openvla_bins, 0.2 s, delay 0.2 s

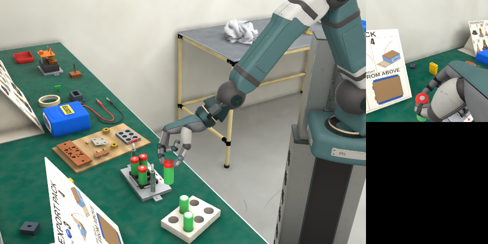R -36 102 1039, -26 96 -14, -92 -20 34, 10, tips 15 29 124, 16 64 125, 7 44 66. Base. Camera 776, 1 -88 -48

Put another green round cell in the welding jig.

115 113 158 128 142 135 0 128 128 128 128 128 128 128 128 127 128 128 128
